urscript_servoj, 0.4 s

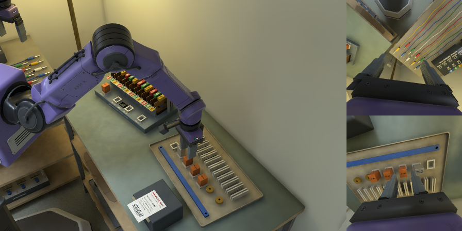R joints 160 38 -44 106 -8 -40 8, 324 -581 80, 0 1 -100, 61 79 1, 38. L joints 138 53 56 114 85 103 -161, 443 216 266, 0 0 -100, 0 100 0, 94. Torso joints 738. Base. Camera -435 -858 1018, 66 29 -69, 40 -91 0
servoj([2.7889, 0.6633, -0.7605, 1.8457, -0.1339, -0.7008, 0.1481]) # right
rq_move(153) # right
servoj([2.4019, 0.9205, 0.9784, 1.9828, 1.4805, 1.8029, -2.8073]) # left
rq_move(0) # left
set_torso([0.738])
set_base([0.000, 0.000, 0.0000])

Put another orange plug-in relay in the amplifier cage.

servoj([2.7856, 0.6671, -0.7654, 1.8385, -0.1370, -0.6974, 0.1435]) # right
servoj([2.4030, 0.9191, 0.9787, 1.9815, 1.4810, 1.8046, -2.8083]) # left
set_base([0.000, 0.000, -0.0002])
